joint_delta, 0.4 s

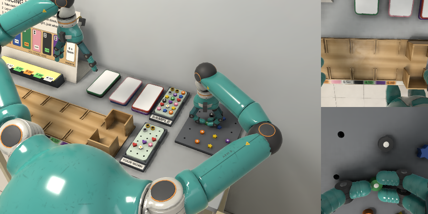R joints 122 63 -73 95 -87 98 -46, 568 -179 14, 3 -10 -99, 27 -96 10, 6, tips 0 -13 129, 12 10 131, -12 11 131. L joints 159 88 -81 104 -55 115 -33, 427 266 245, 0 0 -100, 0 -100 0, 126, tips 0 75 145, 12 -74 147, -12 -74 147. Torso joints 258. Base. Camera -287 -416 928, 65 33 -69, 45 -89 0

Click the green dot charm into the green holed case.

R523500512502519526509497t500502499i500499499m500498499 B500500500
